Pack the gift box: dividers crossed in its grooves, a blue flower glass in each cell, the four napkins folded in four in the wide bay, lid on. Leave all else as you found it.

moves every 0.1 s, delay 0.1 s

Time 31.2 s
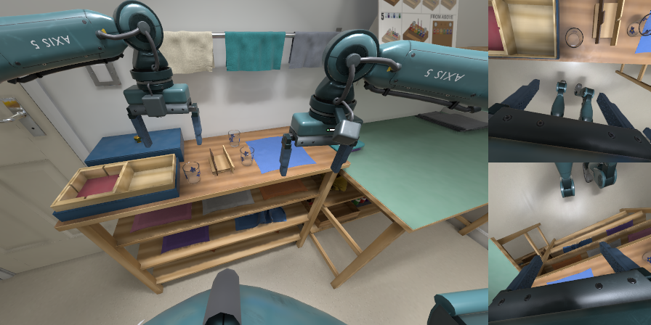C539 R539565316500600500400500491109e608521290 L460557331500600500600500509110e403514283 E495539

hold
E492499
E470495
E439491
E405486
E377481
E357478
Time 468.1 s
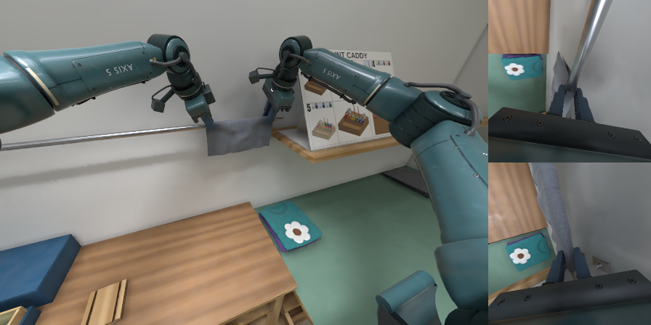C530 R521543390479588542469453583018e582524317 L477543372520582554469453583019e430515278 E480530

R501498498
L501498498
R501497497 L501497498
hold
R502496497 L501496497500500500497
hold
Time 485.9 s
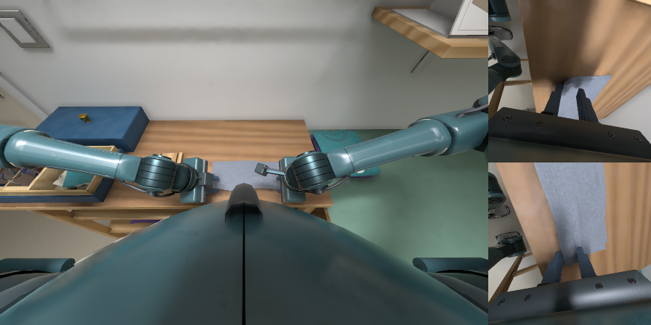C554 R530617308494593537499463593027e605544295 L480617307537586535499463593028e389544287 E500554

R500499495 L500498495
R500499495 L500499495
R500499496 L500500496
R500500497 L500500497
hold
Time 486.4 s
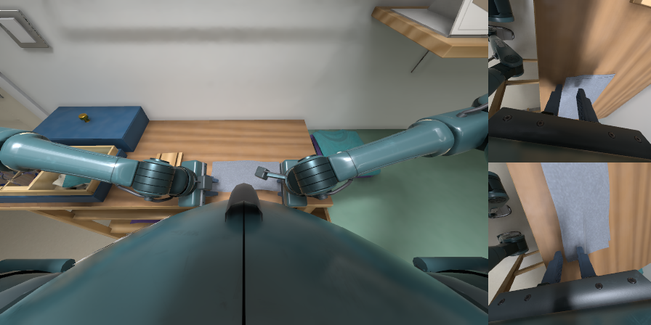C554 R530617305494593537499463593027e605544296 L480616304537586535499463593028e389544286 E500554

hold
hold
R505498501496500500500 L495498500496500500500
R511495501493500500500 L490495500492500499500e493483493
R514493502492501500500 L489492501490500500500
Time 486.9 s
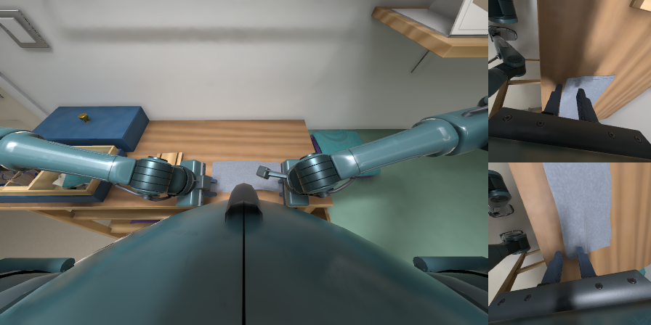C554 R532616305494594534499466594027e606543295 L479616304537587532499466594028e388544285 E500554

R513492502491501499500 L490490502490500501500
R512489504490500499500 L491488503490499503500
R510488506490500500500 L492487503490499505500
R508487508490500500500 L495486503489499507500
R507486509490500500500e501488497 L497485502490500507500
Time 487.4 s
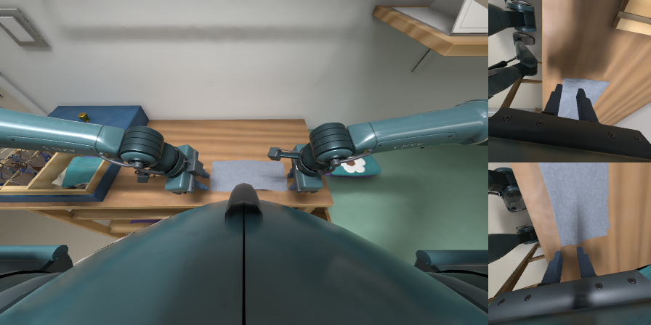C554 R538610307495598517500483599027e613536289 L474609305532593515499484599028e386532284 E500554

R505488510492504500500e501488499 L497488502494504506500
R504491509494508499500 L498491502498509505500
R502495508496511498500 L499495501501512504500
R501498508497513499503 L500496501503514504503
R500499507497515499500 L500496501503515504500
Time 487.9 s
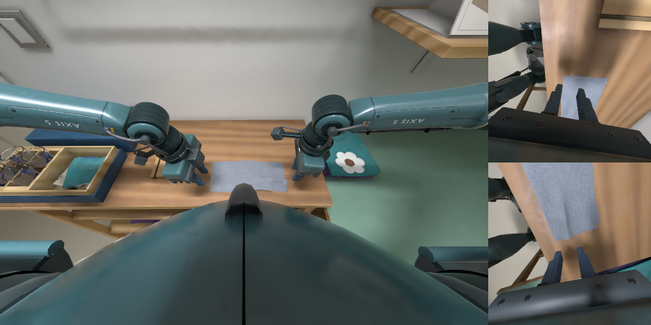C554 R540606312497600505512495599027e612533289 L473605306524597506514491599028e390527287 E500554

R500499507497516498500 L500497501503515504500
R500499507498516498500 L500497501503515505500
R500500508498516498500 L500497501503515505500
R500500508497516498500 L500497501503515504500e508492504
R499499508497516498500 L500497501503515504500
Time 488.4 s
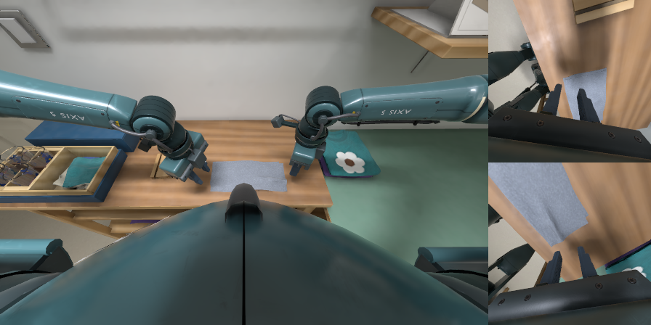C554 R540606316501600501540499591030e609533292 L473603307517598506542488590031e393524289 E500554

R499499508498516499500 L500497501503515504500
R500499508498516499503 L500496502503516504503
R500499507497516498500 L500496502503516504500
R499499507497516498500 L500497501504515504500
R499499507497516498500e493498505 L500497501504515505500
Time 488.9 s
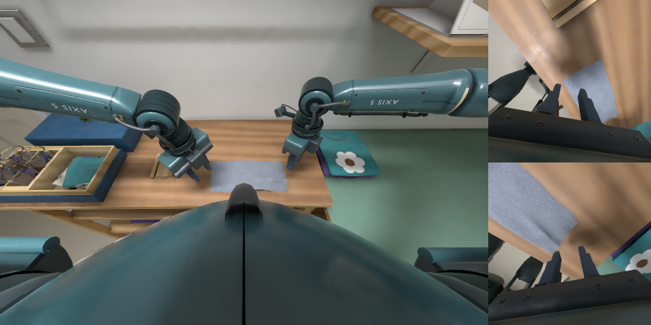C554 R540605320503600495566502575033e606533294 L473601307512599507567487573034e396521291 E500554

R500499508498516498500e494495504 L500497501503515505500
R500499508498516498500 L500497502503515504500
R499499507498516499500 L500497502503515504500
R499499507497515499500 L500496501503515504500
R499500507497514499503 L500496501503514504500
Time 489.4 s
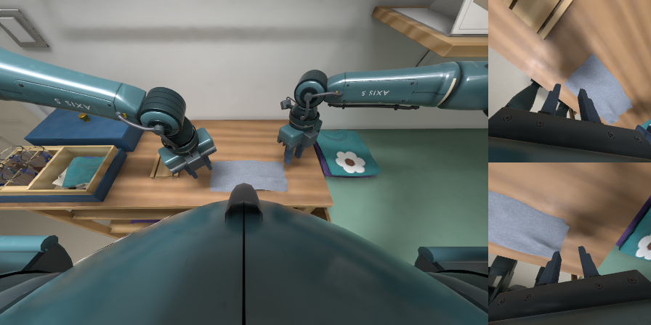C554 R540604324503599489585503552033e603532297 L473599308506599511586489551034e399518293 E500554

R499500507498514498500 L500497501503514504500e506493502
R499499507498514498500 L500498501502513504503
R500499506498514499500 L501497501502513504500
R499499506498513499500 L501497502503512503500
R499499506498512498500 L500497501503512503500
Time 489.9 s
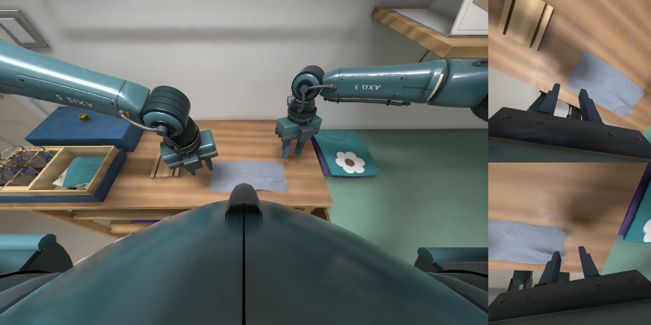C554 R539604327502599484596502528037e601532298 L473598309502599515596494527037e402516294 E500554

R499499506498512498500 L500498501502511503500
R500500506498512499500 L500498501502511503500
R500500505498511499500 L501497502502510503500
R499500504499509499500 L500497501502509503500
R499499504499508499500 L500498501502508502500
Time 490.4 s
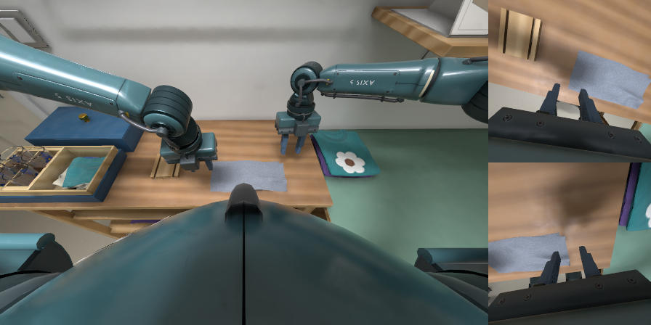C554 R539604331501598480600500507036e599533300 L473596309500598519600499507037e403514294 E500554

R499500502499505500500 L500499501501505501500
R500500501
L500500500
hold
hold
R493500500 L501502499
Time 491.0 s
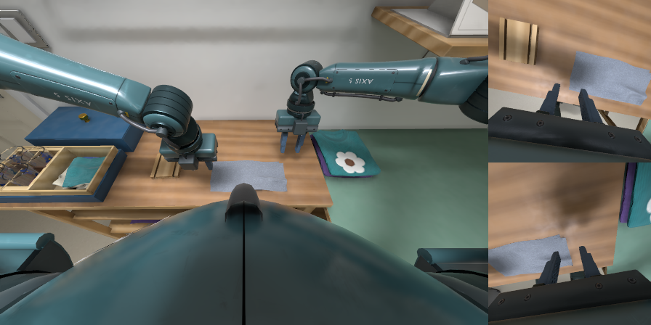C554 R539604331500598479600500501036e598533300 L473596310500598520600500501037e403514294 E500554

R486500500500500499500 L501505499
R482501499 L502506499
R481501499 L502506500500500499500
R480501500 L502507500
R478500500501500499503 L502507499500500499503e503501502
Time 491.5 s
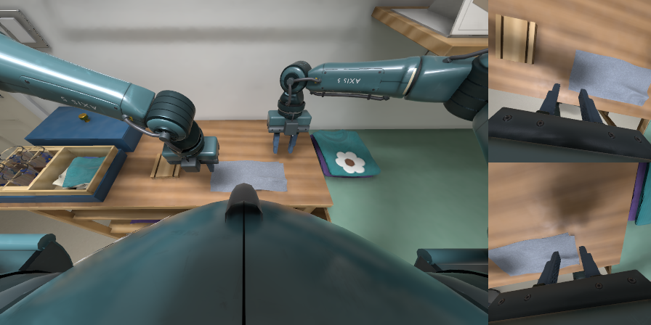C554 R532604331501598479600499501036e593533303 L474598309500598520600500501037e404515295 E500554

R477500500 L503508499
R476500500500500499500 L503508499
R475501500 L503508499501500499500
R474501500500500499500 L502508499
R474501499 L502509499500501499500
